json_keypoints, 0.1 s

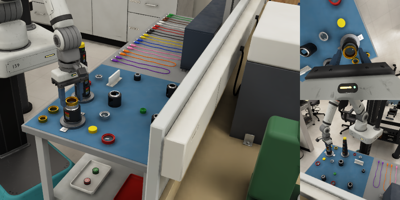R 536 -34 94, 0 0 -100, -7 -100 0, 54. Base. Camera 1400 -607 732, -56 64 -52, 72 69 6
{"arm": {"points": [536.0, -33.5, 213.9, 538.7, 3.3, 93.8, 533.5, -70.9, 94.0]}, "base": [0.0, 0.0, 0.000]}

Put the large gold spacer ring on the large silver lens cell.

{"arm": {"points": [536.1, -33.3, 216.7, 539.0, 5.4, 96.5, 533.5, -72.8, 96.8]}, "base": [0.3, 0.0, 0.000]}
